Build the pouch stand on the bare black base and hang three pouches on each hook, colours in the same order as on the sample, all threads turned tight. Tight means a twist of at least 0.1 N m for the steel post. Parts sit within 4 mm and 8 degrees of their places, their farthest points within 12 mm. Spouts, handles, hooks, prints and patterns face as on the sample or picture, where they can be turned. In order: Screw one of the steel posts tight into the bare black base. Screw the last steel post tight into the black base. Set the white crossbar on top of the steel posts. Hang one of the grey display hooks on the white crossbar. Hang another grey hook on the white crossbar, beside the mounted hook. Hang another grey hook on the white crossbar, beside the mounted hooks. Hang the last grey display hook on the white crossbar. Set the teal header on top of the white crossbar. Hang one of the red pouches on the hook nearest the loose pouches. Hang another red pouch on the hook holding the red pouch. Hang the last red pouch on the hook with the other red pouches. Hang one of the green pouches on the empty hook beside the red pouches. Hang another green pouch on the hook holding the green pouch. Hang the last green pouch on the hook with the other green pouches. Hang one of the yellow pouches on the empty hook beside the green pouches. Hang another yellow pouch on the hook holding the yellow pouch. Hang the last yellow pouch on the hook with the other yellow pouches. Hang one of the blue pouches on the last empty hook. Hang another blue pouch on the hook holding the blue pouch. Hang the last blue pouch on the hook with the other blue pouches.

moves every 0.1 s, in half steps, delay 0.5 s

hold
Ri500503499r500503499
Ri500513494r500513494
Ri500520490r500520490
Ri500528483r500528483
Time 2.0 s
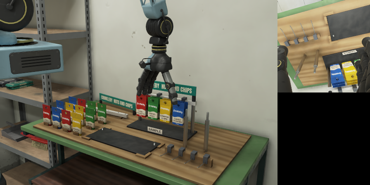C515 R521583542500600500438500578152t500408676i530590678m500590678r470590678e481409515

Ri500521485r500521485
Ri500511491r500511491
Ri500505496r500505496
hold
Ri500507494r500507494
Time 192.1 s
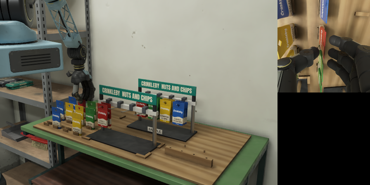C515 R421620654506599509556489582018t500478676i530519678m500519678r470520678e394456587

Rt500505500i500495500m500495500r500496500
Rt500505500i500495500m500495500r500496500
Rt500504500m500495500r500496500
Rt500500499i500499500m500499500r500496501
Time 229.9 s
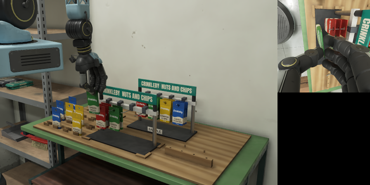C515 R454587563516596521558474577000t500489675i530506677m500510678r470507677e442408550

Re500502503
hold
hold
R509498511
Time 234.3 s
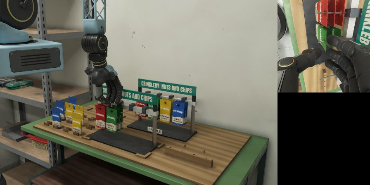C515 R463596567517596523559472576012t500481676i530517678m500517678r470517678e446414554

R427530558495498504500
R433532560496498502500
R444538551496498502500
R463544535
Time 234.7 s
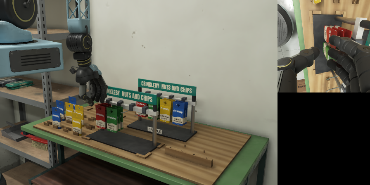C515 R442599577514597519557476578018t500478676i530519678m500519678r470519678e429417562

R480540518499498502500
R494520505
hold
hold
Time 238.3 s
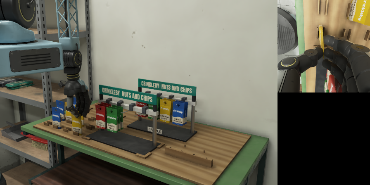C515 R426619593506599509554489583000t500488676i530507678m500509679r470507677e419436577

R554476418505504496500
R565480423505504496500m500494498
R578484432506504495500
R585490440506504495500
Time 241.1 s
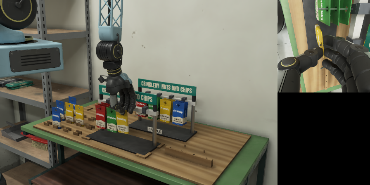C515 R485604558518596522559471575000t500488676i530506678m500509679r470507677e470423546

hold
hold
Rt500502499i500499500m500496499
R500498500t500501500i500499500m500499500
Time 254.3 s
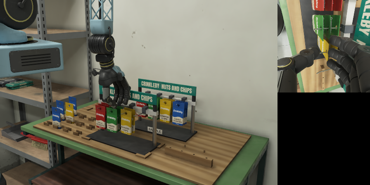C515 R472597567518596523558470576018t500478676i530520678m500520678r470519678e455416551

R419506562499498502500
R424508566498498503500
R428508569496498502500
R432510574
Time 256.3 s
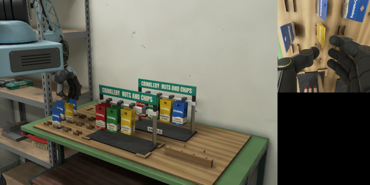C515 R407612633511598515556481581018t500478676i530520678m500520678r470520678e381439577

R507524505494500505500
R500528500
R500526500
R500516500
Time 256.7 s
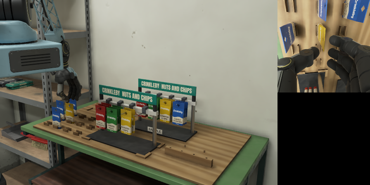C515 R407613634509599512556486581018t500478676i530520678m500520678r470520678e385441579

R501506498
hold
Rt500502500i500498500m500498500r500498500
Rt500505500i500495500m500494500r500494500
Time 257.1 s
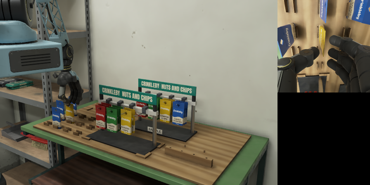C515 R408619635506599509557489582018t500478676i530520678m500520678r470520678e387446582

Ri500495500
Rt500505500i500495500m500494500r500494500
Rt500505500i500495500m500494500r500494500
Rt500505500i500495500m500494500r500494500
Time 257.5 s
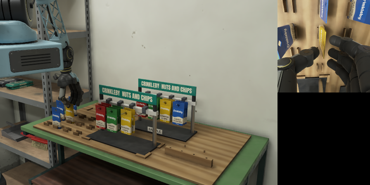C515 R408620634506599509557489582018t500478676i530519678m500519678r470519678e388447582

Rt500505500i500495500m500494500r500494500
Rt500505500i500495500
Rt500501499i500499499m500498499r500499499
Rt500504498i500499499m500497498r500499499
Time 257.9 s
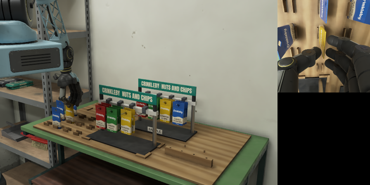C515 R408620634506599509557489582004t500485676i530513678m500512679r470511679e388447582

Rm500496498r500499499
Rt500505498i500498499r500498499
Rm500495498
hold
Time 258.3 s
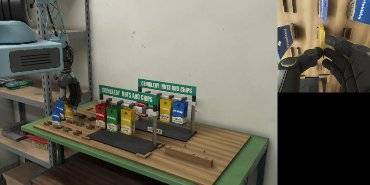C515 R408620634506599509557489582000t500487676i530509678m500509679r470507678e388447582

hold
R501474498i500499500
R505450493
R518452468501500498500
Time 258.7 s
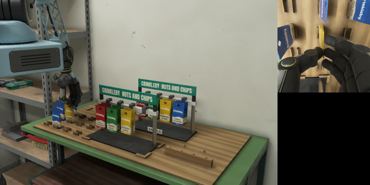C515 R408620634506599509557489582000t500488676i530508677m500509679r470505677e388447582

R533468440
R543480423504502498500
R549482414504502498500
R548484409502502497500
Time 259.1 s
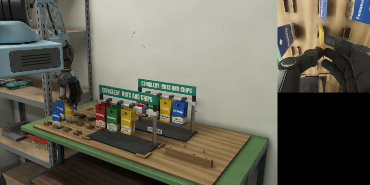C515 R408615634506599509557489582000t500488676i530508677m500509679r470505677e388442580

R549484410502502497500
R548484412
R551484411501502498500
R549484410504502498500
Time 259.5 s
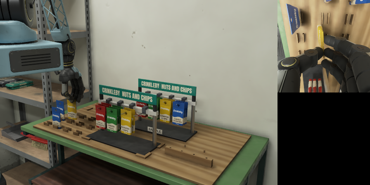C515 R418609616508599512557485581000t500488676i530508677m500509679r470505677e397432576

R547484410504502498500
R548484412502502497500
R551486411502502497500
R554488413504502498500
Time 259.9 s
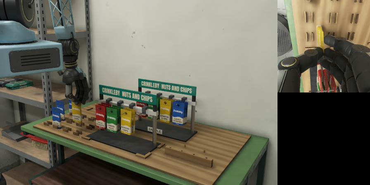C515 R427606599510599514558483580000t500488676i530508677m500509679r470505677e411424571

R559490417504502498500
R567496423502500497500
R573500429502500497500
R581506438504502498500
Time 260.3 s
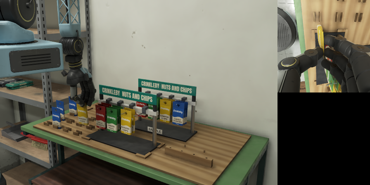C515 R438603580513598517558479579000t500488676i530508677m500509679r470505677e427420565

R587510444504502498500
R590512449502502497500
R589512455502502497500
R576512463504502498500
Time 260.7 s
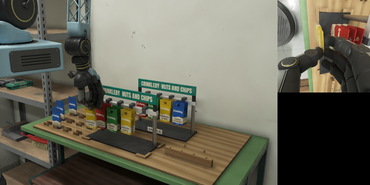C515 R452601563515597519558475578000t500488676i530508677m500509679r470505677e445419559

R561510470504502498500
R536506481
hold
hold
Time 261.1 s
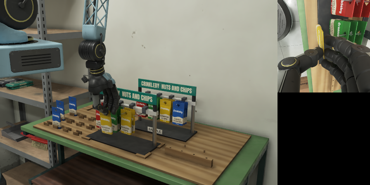C515 R471604552517596522559473576000t500488676i530508677m500509679r470505677e465423550

hold
R511496515
R520494531
R518494533
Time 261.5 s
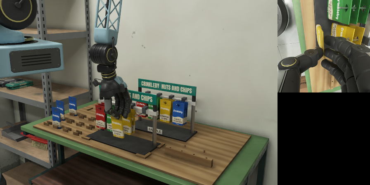C515 R479605548518596523559471575000t500488676i530508677m500509679r470505677e474425545

R516496526
R515500520
R514502518
R513502519
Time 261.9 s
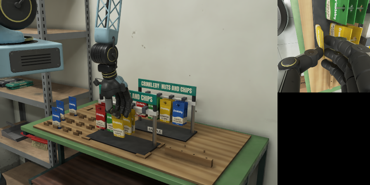C515 R481605551518596523559471575000t500488676i530508677m500509679r470505677e473424545

R512500518
R507500510
hold
hold
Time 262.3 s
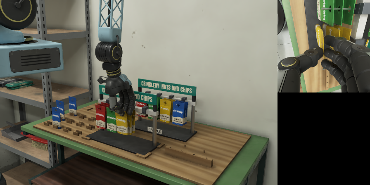C515 R484604556518596523559471575000t500488676i530508677m500509679r470505677e472423545

hold
hold
R500498500
hold
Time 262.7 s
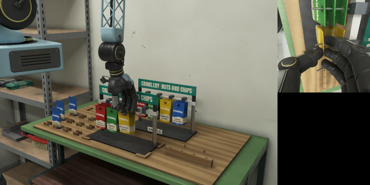C515 R486605559518596523559471575000t500488676i530508677m500509679r470505677e472423545

R502500501
R504500505
Rt500502499m500498499
Rt500499500m500501500
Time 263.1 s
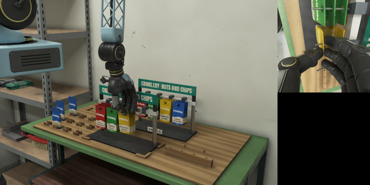C515 R486604559518596523559471575000t500488676i530508677m500509679r470505677e472423545

R500498500i500501500r500501500
Rt500499500
R498496499t500499500i500502500m500501500r500502500
R498492499t500498500i500503500m500502500r500503500
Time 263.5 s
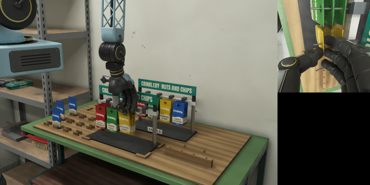C515 R487604560518596523559471575000t500488676i530508677m500510679r470505677e472423545

R500492497t500498500
Rm500502500r500504501
Ri500502500m500501499r500504501
Rr500504501
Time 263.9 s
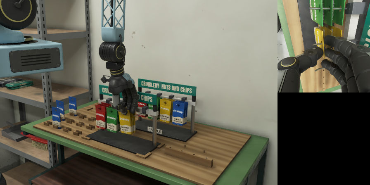C515 R487604560518596523559471575001t500486676i530509677m500511679r470506677e472423545

hold
hold
Ri500501501
hold
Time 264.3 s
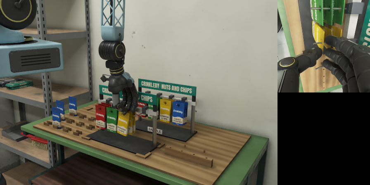C515 R487603559518596523559471575005t500485676i530511677m500513679r470510677e472422544

hold
hold
hold
R491476489
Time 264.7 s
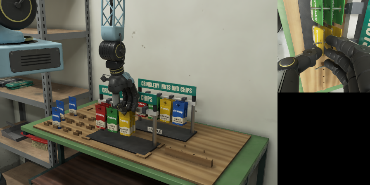C515 R487603559518596523559471575005t500485676i530513678m500513678r470512678e472422544

R477456481t500498500i500501500m500502500r500502500
R448462497t500495500i500505500m500505500r500506500
R421482522497498500500t500494500i500506500m500506500r500507500
R408498547
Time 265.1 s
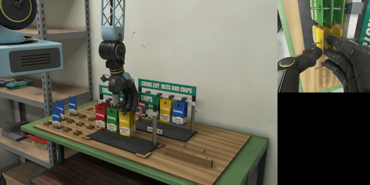C515 R486603559518596523559471575005t500485676i530513678m500513678r470512678e472422544

R408502560496498502500
R409502558
R411502557499498502500
R409504558498498503500
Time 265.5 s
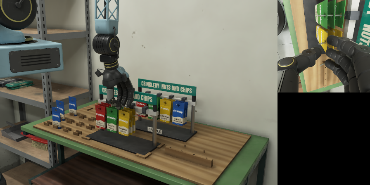C515 R476596559518596523559471576013t500481676i530517678m500517678r470517678e462415545

R410506561
R411506559497498500500
R411508559497498500500
R409512558498498503500
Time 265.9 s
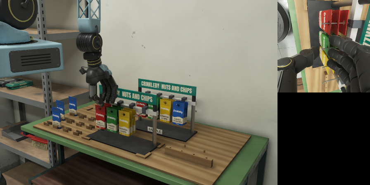C515 R454597573516596521558474577018t500479676i530519678m500519678r470520678e443415556

R411514557498498503500
R412516558
R411516559499498502500
R411518559497496500500
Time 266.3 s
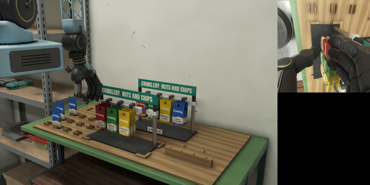C515 R437598585515597519557476578018t500479676i530519678m500519678r470520678e421416564

R412518558
R412518558499498502500
R416520553
R438532542499498502500
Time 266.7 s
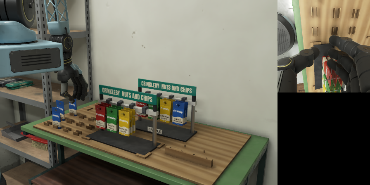C515 R418602597513598518557478579018t500479676i530519678m500519678r470520678e400420568

R460540525
R485528511
hold
hold
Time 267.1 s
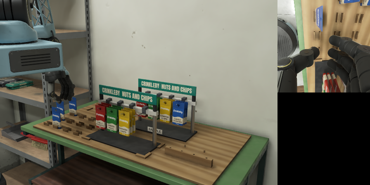C515 R399606610512598516556480580018t500478676i530519678m500519678r470520678e378427570

hold
R504508505494498505500
R506516509489496509500
R509522509490496507500
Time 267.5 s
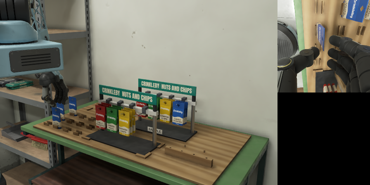C515 R393612613512598516555480581018t500478676i530519678m500519678r470520678e373433572

R505526506494498505500
R500530500
R500528500
R500516500
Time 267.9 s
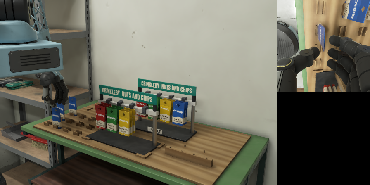C515 R394613614508599512555486582018t500478676i530519678m500519678r470520678e377435574

hold
hold
R501500498t500502500i500497500m500498500r500498500
Rt500505500i500494500m500495500r500495500
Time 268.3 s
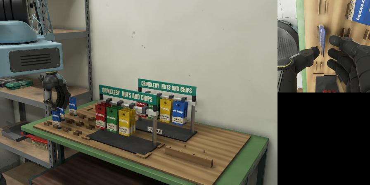C515 R394619615506599509554489583018t500478676i530519678m500519678r470520678e381440578

Rt500505500
Rt500505500i500494500m500495500r500495500
Rt500505500i500494500m500495500r500495500
Rt500505500i500494500m500495500r500495500
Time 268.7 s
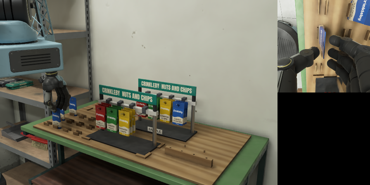C515 R394620615506599509554489583017t500479676i530519678m500519678r470519678e381441578

Rt500505500i500495499m500495500r500495500
Rt500505500m500495500r500495500
Rt500502499m500500499r500500499
Rt500504498i500496499m500499499r500500499
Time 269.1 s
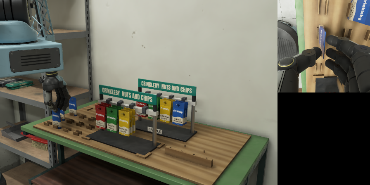C515 R394620615506599509554489583006t500484676i530512679m500513678r470514678e381441578

Rr500500499
Rt500505498i500495499m500496499r500498500
hold
hold
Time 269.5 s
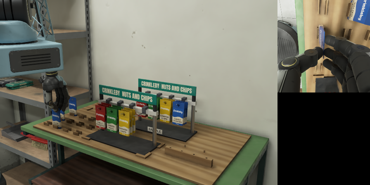C515 R394620615506599509554489583000t500488676i530509679m500510679r470508678e381441578

Ri500497499
R501494498
R502472497
R509450491
